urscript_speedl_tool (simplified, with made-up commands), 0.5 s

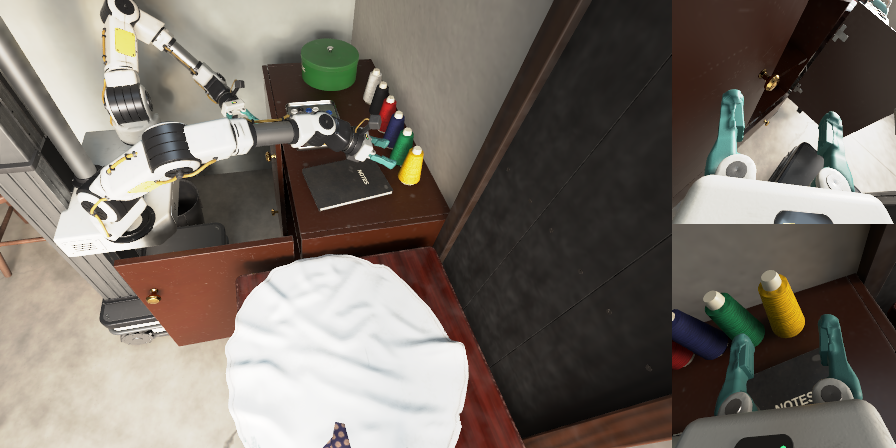R 168 607 700, 89 43 13, 14 0 -99, 62. L -253 778 1006, 62 27 -73, -71 -19 -67, 72. Camera 1514, 5 79 61, 100 -7 0

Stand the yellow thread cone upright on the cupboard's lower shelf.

right: speedl(in_tool([0.001, -0.003, 0.134, 0.09, 0.03, -0.04]), a=5)
right: rq_move(35)
left: speedl(in_tool([0.000, 0.000, 0.000, 0.00, 0.00, 0.00]), a=5)
left: rq_move(0)
